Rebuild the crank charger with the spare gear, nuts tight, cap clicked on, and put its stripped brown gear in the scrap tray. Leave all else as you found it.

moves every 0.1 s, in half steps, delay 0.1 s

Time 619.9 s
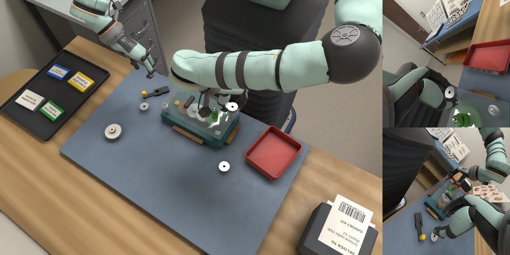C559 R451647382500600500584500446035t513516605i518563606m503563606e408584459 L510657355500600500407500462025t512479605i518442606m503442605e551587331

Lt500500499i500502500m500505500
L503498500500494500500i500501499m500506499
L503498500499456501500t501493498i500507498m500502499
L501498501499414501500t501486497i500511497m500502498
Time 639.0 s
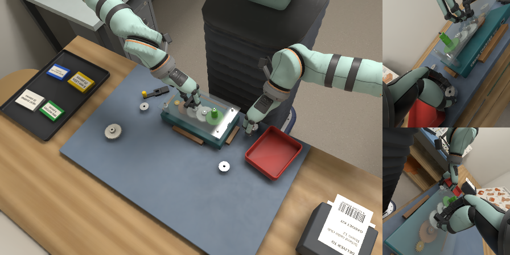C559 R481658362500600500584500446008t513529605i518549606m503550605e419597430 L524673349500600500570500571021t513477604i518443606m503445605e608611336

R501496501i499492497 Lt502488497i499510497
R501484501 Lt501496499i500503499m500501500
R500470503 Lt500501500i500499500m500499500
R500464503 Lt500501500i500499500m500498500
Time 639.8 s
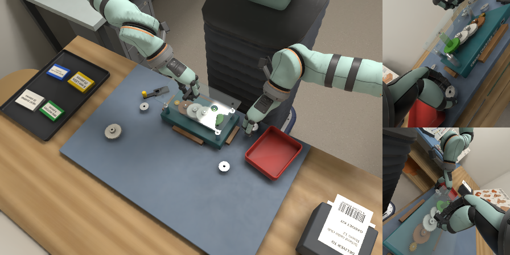C559 R481647362500600500584500446008t513530605i518549606m503550605e417590430 L525673349500600500570500571028t513481604i518439606m503441605e608611336

R480474481 L500494500i499498500
R462486462 L500482500
R446500444 L499468501499504499500m500499500
R438516434 L489448503500512500500e491466480
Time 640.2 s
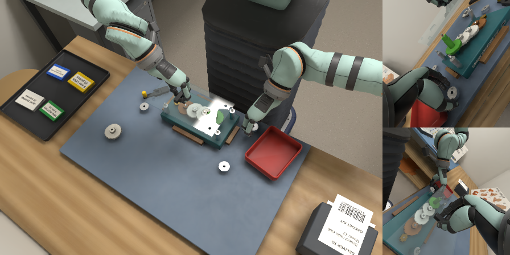C559 R473645353500600500584500446008t513530605i518549606m503550605e418589427 L524670349500600500571500571034t513484604i518437606m503438605e608610335

R438530434 L476432505500518500500e481454474
R443548441 L458426507500520500500e464456472
R450562451 L441428508500520500500
R463572463 L430436508500522500500
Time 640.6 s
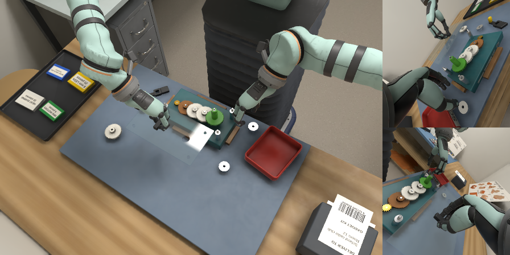C559 R461655340501600501584500446008t513530605i518549606m503550605e426597420 L515655349500600500580500560034t513484604i517437606m503437605e600600329

R477574478 L427444508500522500500
R490564490 L432462508500522500500
R497548497 L444482508500520500500
R500534503 L465504505499518501500
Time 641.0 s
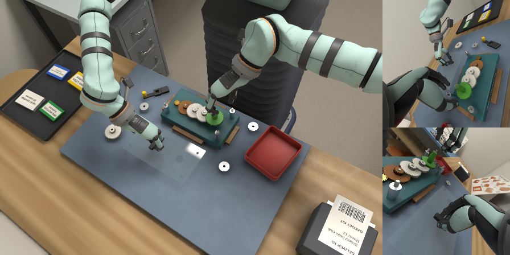C559 R457671336501600501584500446008t513530605i518549606m503550605e433606416 L499647351501600500590499544034t513484604i517437606m503437605e587596326

R502522504 L483522503500516503500
R501508501 L494534503
R501498501499500501500 L500538503500502500500
L503532503
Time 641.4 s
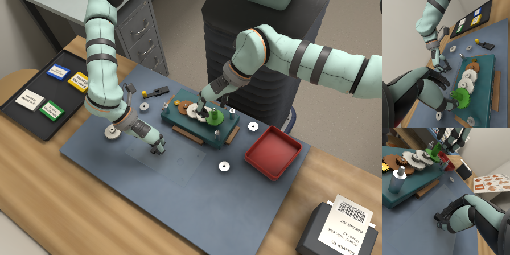C559 R457673336500600500584500446008t513530605i518549606m503550605e434608416 L498655351501600500592499539034t513484604i517437606m503437605e586601327

L500520503
L500510503
hold
hold
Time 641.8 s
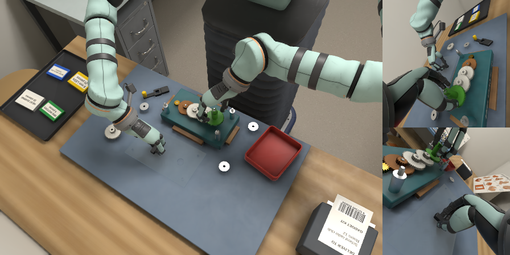C559 R457673336500600500584500446008t513530605i518549606m503550605e434608416 L498658351500600500592500539034t513484604i517437606m503437605e586603328

hold
R501498501t501506498i499495498m500498499 Lt500494500i500507500m500505500
Rt500501500i500499500m500499500 Lt500489500i500513500m500511500
Rt500499500i500501500m500501500 Lt500488500i500514500m500512500
Rt500498500i500502500m500502500 Lt500489500i500507499m500511500
Rt500498500i500503500m500503500 Lt500496500i500505499m500505500
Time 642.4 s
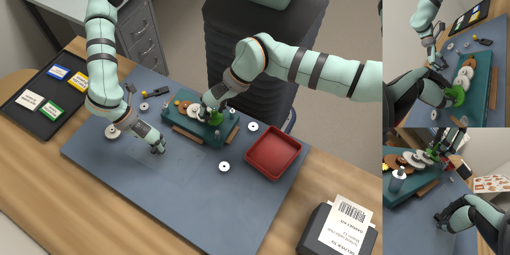C559 R457673336500600500584500446011t513528605i518550606m503551605e434608416 L498658351500600500592500539013t513474605i518449606m503449605e586603328

R500496503t500497500i500503500m500503500 Lt500498499i500505499m501500500
R500484503t500491500i500510500m500508500e494488497 Lt501494497i500508498m500500499
R502472504500504500500i500507500m500506500 Lt501488495i499511496m500502498
R499468513500516500500t500495500 Lt502486495i499511496
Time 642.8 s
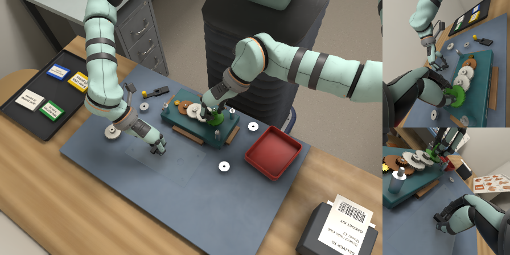C559 R457671336500600500583500445024t513521605i518558606m503558605e432606416 L498658351500600500592500539011t513474604i518450606m503450605e586603328

R497464527500526500500 Lm500503499
R493460548500532500500
R491458565500534500500
R491458574500536497500
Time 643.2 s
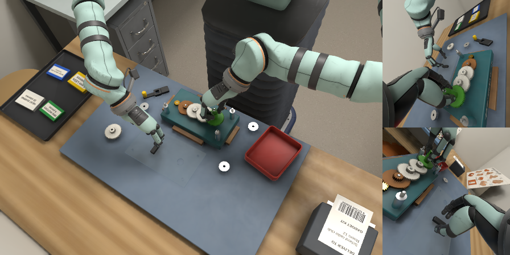C559 R455663345499600499568500427027t513520605i518559606m503559605e420598429 L498658351500600500592500539010t513473604i518450606m503451604e586603328

R491458577500536497500
R491460577501536499500
R491464577503536500500
R490466578501534499500
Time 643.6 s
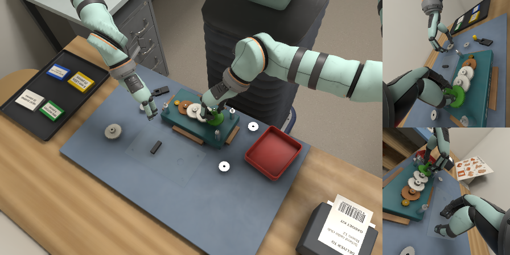C559 R453654362499600499545500411027t513520605i518559606m503559605e411587445 L498658351500600500592500539010t513473604i518450606m503451604e586603328

R490466578501536499500
R491470571503536500500
R492476561501536501500
R495484547501536501500
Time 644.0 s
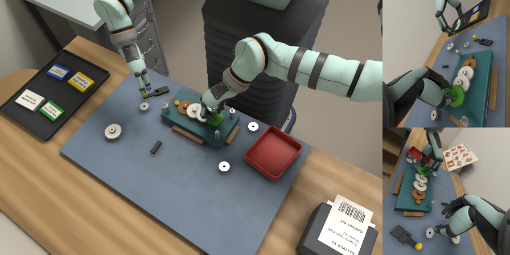C559 R451648376500600499522500402027t513520605i518559606m503559605e408583461 L498658351500600500592500539010t513473604i518450606m503451604e586603328

R497490533501534499500
R499494516500520500500
hold
hold
